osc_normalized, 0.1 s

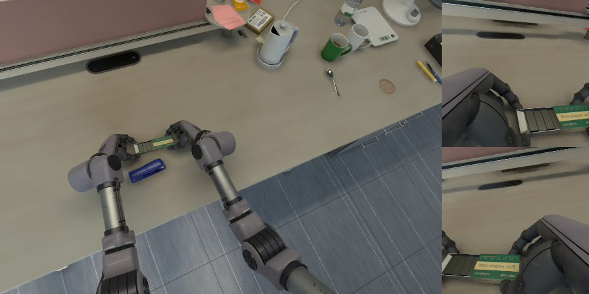R 709 -52 12, 7 66 -75, 97 -21 -10, 19, tips 15 22 124, 22 68 125, 5 45 63, -12 43 56, -28 41 51. L 717 70 13, -4 -66 -75, -99 -5 10, 19, tips 14 -21 124, 22 -67 125, 5 -44 64, -12 -41 57, -27 -39 52. Base. Camera 331 74 929, 30 -28 -91, -37 -91 16

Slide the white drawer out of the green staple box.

[0.000, 0.000, 0.000, 0.000, 0.000, 0.000, 0.92, 0.000, 0.000, 0.000, 0.000, 0.000, 0.000, 0.000, 0.000, 0.000, 0.000, 0.000, 0.000, 0.000, 0.000, 0.000, 0.000, 0.013, 0.000, 0.000, 0.000, 0.000, 0.92, 0.000, 0.000, 0.000, 0.000, 0.000, 0.000, 0.000, 0.000, 0.000, -0.001, -0.005, -0.007, 0.000, 0.000, 0.000, 0.000, 0.000, 0.000]
